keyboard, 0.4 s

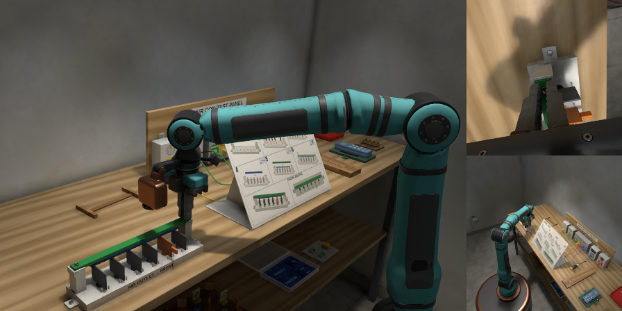R -88 556 1008, 0 100 0, 76 0 -65, 8. Base. Camera 649, 2 36 93, 100 -6 0

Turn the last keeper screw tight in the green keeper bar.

> e46 x8
